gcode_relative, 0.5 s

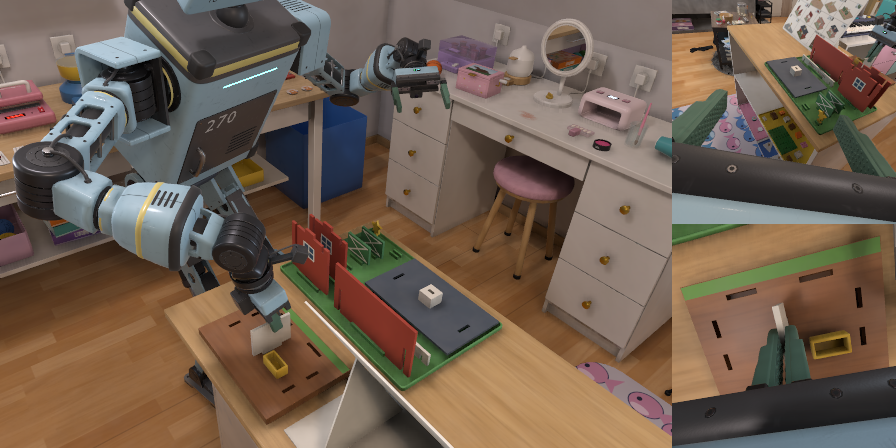R 543 -342 842, 7 25 -97, 96 -27 0, 5. L 443 320 1022, 65 -69 -31, -75 -66 -9, 110. Base. Camera 1041 -848 1551, -48 66 -57, 79 61 4

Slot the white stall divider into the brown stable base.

T1 G91 G1 X0.2 Y-0.3 Z-7.9 A0.0 B0.0 C0.0 S0.5
